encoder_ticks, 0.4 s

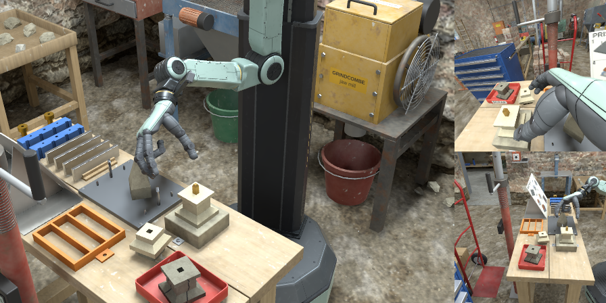R joints 33 -7 117 39 -69 13, 547 -89 169, 37 60 -71, 86 -52 1, 102, tips 20 -4 148, 31 118 150, 8 116 150, -14 48 80. Torso joints 729. Camera 1648 457 1023, -78 -28 -56, -34 94 0
2425,1970,3378,2491,1265,2200,102,20,-4,148,31,118,150,8,116,150,-14,48,80,729

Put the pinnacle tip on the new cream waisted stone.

2569,1956,3385,2504,1247,2172,102,20,-4,148,30,116,150,8,117,150,-14,48,80,729
